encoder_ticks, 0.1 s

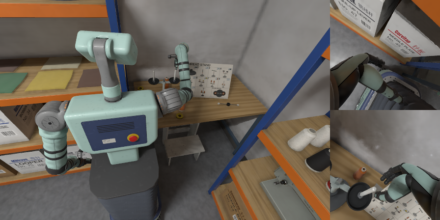R joints 46 40 15 94 74 -131 59, 561 -421 1065, 0 1 -100, 97 -23 0, 29, tips 12 19 105, 20 60 105, 5 60 105. L joints -10 18 -5 53 94 -47 30, 195 261 505, 6 -90 -43, -42 -42 81, 81, tips 13 10 103, 18 -89 104, 3 -89 105. Torso joints 264. Base. Camera -460 -79 1657, 69 -19 -70, -21 -98 6
2574,2503,2215,3112,2892,560,2717,29,12,19,105,20,60,105,5,60,105,1934,2250,1986,2646,3119,1517,2392,81,13,10,103,18,-89,104,3,-89,105,264,0,0,2048

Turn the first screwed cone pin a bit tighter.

2563,2499,2214,3117,2882,574,2709,28,12,19,105,19,60,105,5,60,105,1934,2250,1986,2646,3119,1517,2392,81,13,10,103,18,-89,104,3,-89,105,264,0,0,2048
